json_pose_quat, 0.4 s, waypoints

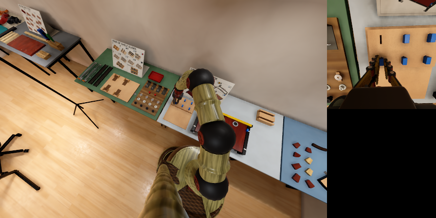R 551 335 48, 0 0 -100, 1 -100 0, 13. Base. Camera 33 224 1052, 36 18 -92, 44 -90 0
{"arm": {"position": [0.551, 0.335, 0.048], "rotation": [0.000, 1.000, 0.005, 0.000], "gripper": 0.013}, "base": [0.000, 0.000, 0.000]}

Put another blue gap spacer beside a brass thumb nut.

{"arm": {"position": [0.550, 0.333, 0.094], "gripper": 0.000}}
